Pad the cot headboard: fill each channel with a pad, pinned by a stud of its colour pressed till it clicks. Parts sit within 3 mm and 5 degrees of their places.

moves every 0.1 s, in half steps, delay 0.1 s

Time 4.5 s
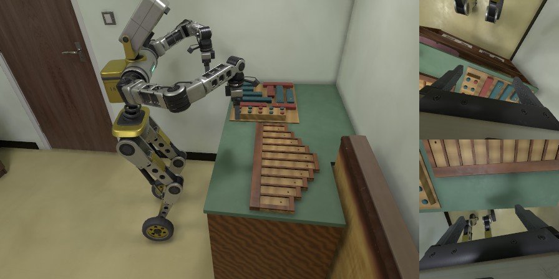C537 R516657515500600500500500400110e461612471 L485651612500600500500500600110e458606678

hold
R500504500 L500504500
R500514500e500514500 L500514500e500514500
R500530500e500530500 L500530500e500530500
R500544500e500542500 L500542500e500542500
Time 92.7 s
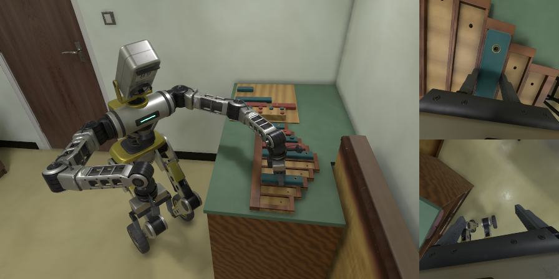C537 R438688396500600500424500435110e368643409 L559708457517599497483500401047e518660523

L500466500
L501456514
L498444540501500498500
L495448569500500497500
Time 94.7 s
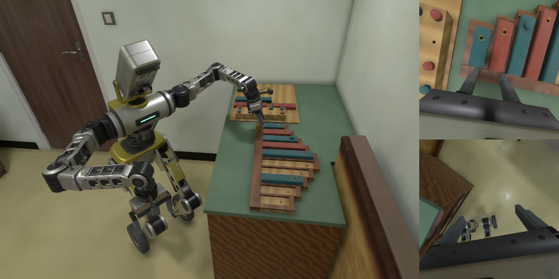C537 R438688396500600500424500435110e368643409 L552694555534594494483500402047e492648617

L492498613499500494500e407494550
L492498613499500494500
L492500613499500494500
L492500613499500494500
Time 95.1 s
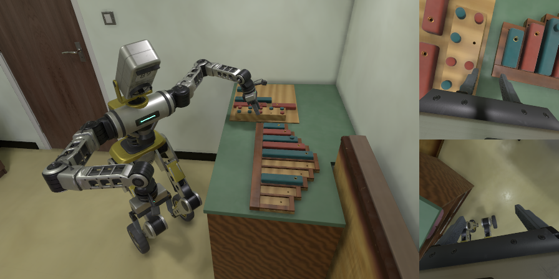C537 R438688396500600500424500435110e368643409 L550694579538592493482500402047e472647626

L492500613499500494500e426512517
L492500613499500494500e433514512
L492498613499500494500e441516508
L491498614499500494500e452516505
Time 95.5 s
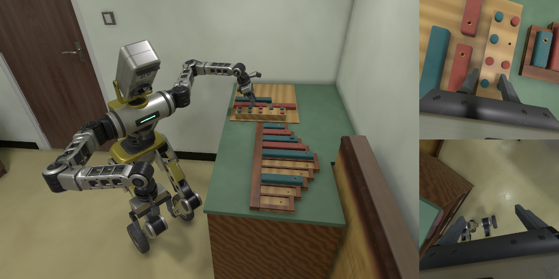C537 R438688396500600500424500435110e368643409 L549694603542591493482500402047e457650629

L491500614499500494500e459516502
L492500613499500494500e470518501
L492500613499500494500e479518501
L492500613499500494500e487516500
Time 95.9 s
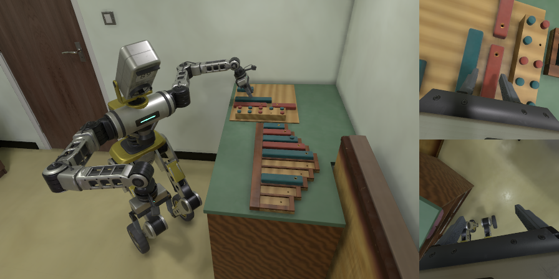C537 R438688396500600500424500435110e368642409 L547693627546589491482500402047e450654630

L491500612499500494500e500518500
L492498610499500494500
L492498613502500494500
L492500610502500494500
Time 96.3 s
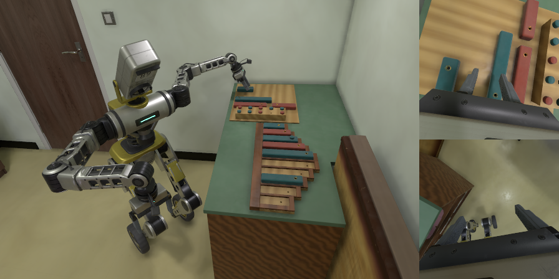C537 R438688396500600500424500435110e368643409 L545693651549587491482500402047e452657630

L493504603499500494500
L495512587
L498522568501500496500
L499528546
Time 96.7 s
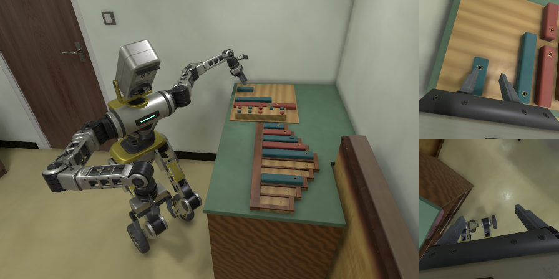C537 R438688396500600500424500435110e368643409 L544696670552585490481500402047e461657629

L498526524
L500518510
L499510504
hold
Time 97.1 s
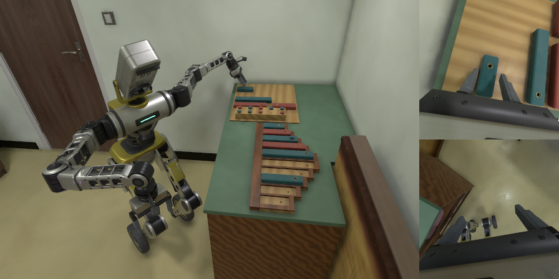C537 R438688396500600500424500435110e368643409 L544700674553584490482500402047e463659628

hold
L500500500
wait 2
L501514498499500502510
L500528497
